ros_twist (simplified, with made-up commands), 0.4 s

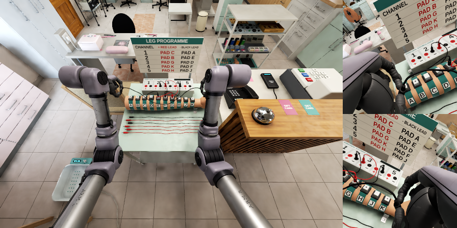R 619 -163 1117, -6 19 -98, 100 -4 -7, 0, tips 16 35 108, 22 56 110, 5 45 64, -12 42 57, -28 40 52. L 619 267 1114, -4 -20 -98, -100 -5 5, 1, tips 16 -35 108, 22 -56 109, 5 -45 64, -12 -42 57, -28 -40 52. Base. Head 0 60. Camera 226 0 1578, 50 0 -87, 0 -100 0

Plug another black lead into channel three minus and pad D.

right_twist: {linear: {x: 0.000, y: 0.000, z: 0.000}, angular: {x: 0.00, y: 0.00, z: 0.00}}
right_gripper: {position: 0.001}
right_thumb: {thumb_x: 0.000, thumb_y: 0.000, thumb_z: 0.000}
right_index: {index_x: 0.000, index_y: 0.000, index_z: 0.000}
right_middle: {middle_x: 0.000, middle_y: 0.000, middle_z: 0.000}
right_ring: {ring_x: 0.000, ring_y: 0.000, ring_z: 0.000}
right_little: {little_x: 0.000, little_y: 0.000, little_z: 0.000}
left_twist: {linear: {x: 0.000, y: 0.000, z: 0.000}, angular: {x: 0.00, y: 0.00, z: 0.00}}
left_gripper: {position: 0.000}
left_thumb: {thumb_x: 0.000, thumb_y: 0.000, thumb_z: 0.000}
left_index: {index_x: 0.000, index_y: 0.000, index_z: 0.000}
left_middle: {middle_x: 0.000, middle_y: 0.000, middle_z: 0.000}
left_ring: {ring_x: 0.000, ring_y: 0.000, ring_z: 0.000}
left_little: {little_x: 0.000, little_y: 0.000, little_z: 0.000}
cmd_vel: {linear: {x: 0.279, y: -0.032}, angular: {z: 0.001}}
head: {pan: 0.00, tilt: 0.00}
